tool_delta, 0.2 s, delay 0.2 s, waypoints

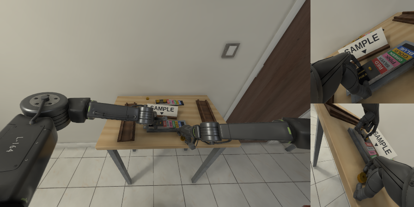R 148 509 311, 0 100 0, -52 0 85, 23, tips 13 15 90, 14 63 91, 5 37 62, -8 34 55, -18 33 50. L 7 473 389, 23 97 1, 2 0 -100, 29, tips 13 -12 91, 13 -68 92, 6 -38 54, -8 -35 50, -17 -32 46. Base. Camera 508, 0 64 77, 100 0 0

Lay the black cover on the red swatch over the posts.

R500500500500501500493t501504500i501494500m500500501r501500500l500500499 L499500500500500500502t499502500i500498500m500500500r500500500l500500501 B500500500
